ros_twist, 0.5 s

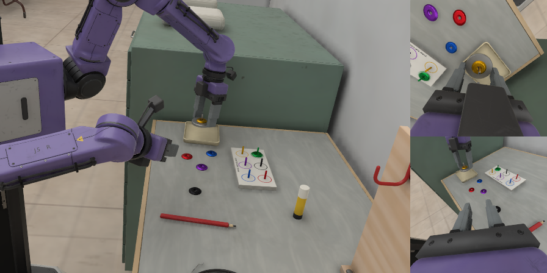R 423 261 982, -30 83 -47, 94 34 0, 34. L 261 542 923, -1 -11 -99, -99 10 0, 59. Camera 1080 -290 1451, -62 64 -45, 67 73 11

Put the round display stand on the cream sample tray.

right_twist: {linear: {x: -0.002, y: 0.001, z: 0.000}, angular: {x: 0.00, y: 0.00, z: 0.00}}
right_gripper: {position: 0.071}
left_twist: {linear: {x: -0.024, y: 0.032, z: -0.056}, angular: {x: 0.00, y: 0.00, z: -0.06}}
left_gripper: {position: 0.049}
